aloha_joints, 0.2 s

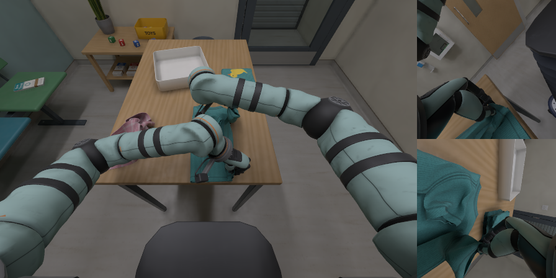R joints 81 24 -66 84 80 -134 84, 570 -81 900, 0 -70 -71, 95 23 -23, 0, tips 13 33 105, 18 42 105, 3 39 106. L joints 61 25 -59 118 84 -86 27, 328 -80 864, 0 1 -100, 0 100 1, 0, tips 12 -31 105, 18 -42 105, 3 -38 105. Torso joints 210. Base. Head 0 48. Camera 157 0 1318, 54 0 -84, 0 -100 0
[1.065, 0.435, -1.027, 2.060, 1.469, -1.495, 0.478, 0.00, 0.012, -0.031, 0.105, 0.018, -0.042, 0.105, 0.003, -0.038, 0.105, 1.417, 0.422, -1.158, 1.471, 1.399, -2.341, 1.459, 0.00, 0.013, 0.033, 0.105, 0.018, 0.042, 0.105, 0.003, 0.039, 0.106, 0.210, 0.000, 0.000, 0.000, 0.001, 0.836]

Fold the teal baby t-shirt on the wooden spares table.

[1.054, 0.450, -1.026, 2.071, 1.469, -1.491, 0.468, 0.00, 0.017, -0.067, 0.084, 0.015, -0.019, 0.092, 0.005, -0.026, 0.097, 1.437, 0.351, -1.183, 1.390, 1.398, -2.357, 1.435, 0.00, 0.018, 0.070, 0.083, 0.015, 0.017, 0.091, 0.005, 0.026, 0.098, 0.210, 0.000, 0.000, 0.000, 0.002, 0.836]
